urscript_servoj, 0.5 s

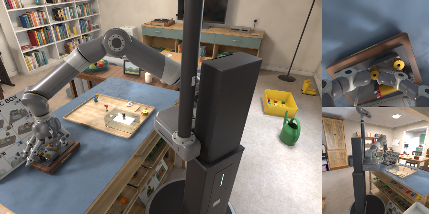R joints -56 51 15 76 -32 64 -43, 336 602 874, 1 0 -100, -17 99 0, 11, tips 0 -19 157, 30 119 161, 0 15 159, -30 119 161. Torso joints 746. Base. Camera -539 561 1566, 72 -45 -54, -53 -85 0
servoj([-0.9837, 0.8871, 0.2562, 1.3323, -0.5524, 1.1154, -0.7503])
rq_move(237)
set_thumb([0.000, -0.019, 0.157])
set_index([0.030, 0.119, 0.161])
set_middle([0.000, 0.015, 0.159])
set_ring([-0.030, 0.119, 0.161])
set_torso([0.746])
set_base([0.000, 0.000, 0.0000])

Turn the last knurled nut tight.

servoj([-1.1160, 0.8778, 0.0384, 1.3227, -0.3388, 1.1089, 0.1896])
rq_move(255)
set_thumb([0.000, -0.016, 0.156])
set_index([0.030, 0.114, 0.165])
set_middle([0.000, 0.011, 0.159])
set_ring([-0.030, 0.114, 0.165])
set_base([0.000, 0.000, -0.0004])
